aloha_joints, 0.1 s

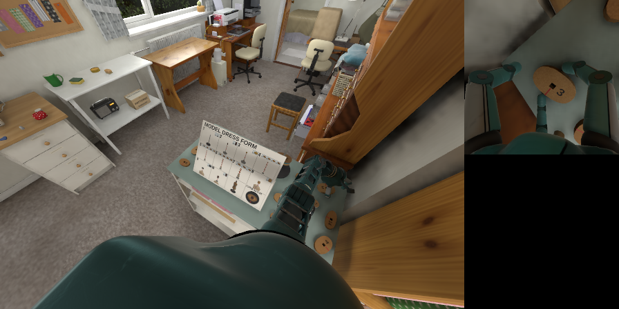R joints 7 45 35 -65 -58 -95, 661 -207 805, 17 -37 -91, -37 84 -41, 78, tips 0 -47 153, 41 24 152, -41 23 152. Torso joints 644. Base. Head 32 52. Camera 93 40 1532, 52 32 -79, 53 -85 0
[0.121, 0.794, 0.614, -1.134, -1.016, -1.661, 0.52, 0.000, -0.047, 0.153, 0.041, 0.024, 0.152, -0.041, 0.023, 0.152, 0.644, 0.000, 0.000, 0.000, 0.558, 0.910]

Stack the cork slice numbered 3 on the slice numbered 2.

[0.121, 0.795, 0.607, -1.137, -1.013, -1.655, 0.43, 0.000, -0.038, 0.153, 0.034, 0.019, 0.152, -0.033, 0.019, 0.152, 0.644, 0.000, 0.000, 0.000, 0.556, 0.910]
